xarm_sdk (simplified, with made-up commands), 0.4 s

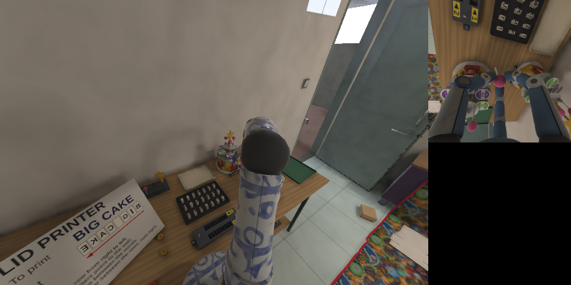R 440 -302 247, 16 3 -99, 95 -27 15, 18, tips 0 -17 146, 15 9 146, -15 8 147. Base. Camera 17 107 769, 73 -42 -55, -50 -87 0
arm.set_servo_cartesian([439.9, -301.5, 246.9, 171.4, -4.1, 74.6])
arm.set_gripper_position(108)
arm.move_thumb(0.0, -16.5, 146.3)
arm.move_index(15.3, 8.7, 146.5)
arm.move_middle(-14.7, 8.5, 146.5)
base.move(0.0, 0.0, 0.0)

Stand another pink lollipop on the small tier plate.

arm.set_servo_cartesian([375.9, -402.9, 270.1, 170.8, -4.0, 75.5])
arm.set_gripper_position(19)
arm.move_thumb(0.0, -9.0, 142.7)
arm.move_index(4.0, 2.2, 140.8)
arm.move_middle(-3.6, 2.0, 140.9)
base.move(0.0, 0.1, 0.0)
